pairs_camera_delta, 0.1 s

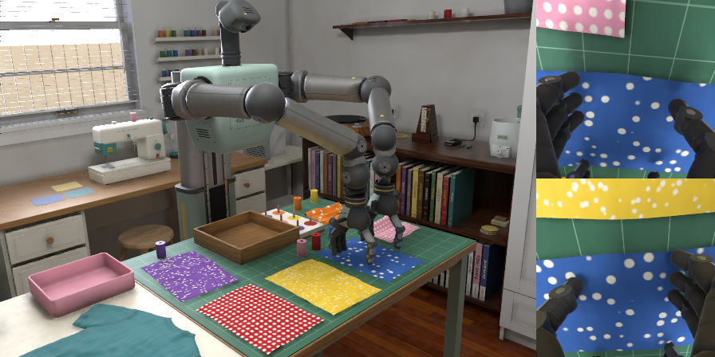R 245 215 1387, 2 96 28, -67 -19 72, 89, tips 0 -54 145, 23 52 147, 0 53 147, -23 53 146. L 347 183 1475, 2 96 27, 67 19 -72, 89, tips 0 54 145, 23 -53 147, 0 -53 147, -23 -52 147. Base. Camera 624, -4 -96 -27

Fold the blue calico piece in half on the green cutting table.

R: position x=-1 y=+10 z=+2 rotation rx=-0.1 ry=+0.1 rz=-0.1 grip=+1 thumb thumb_x=+0 thumb_y=+0 thumb_z=+0 index index_x=+0 index_y=+0 index_z=+0 middle middle_x=+0 middle_y=+0 middle_z=+0 ring ring_x=+0 ring_y=+0 ring_z=+0 | L: position x=+0 y=+10 z=+3 rotation rx=-0.1 ry=-0.1 rz=+0.1 grip=+1 thumb thumb_x=+0 thumb_y=+0 thumb_z=+0 index index_x=+0 index_y=+0 index_z=+0 middle middle_x=+0 middle_y=+0 middle_z=+0 ring ring_x=+0 ring_y=+0 ring_z=+0 | base forward=+0 left=+0 turn_left=+0.0
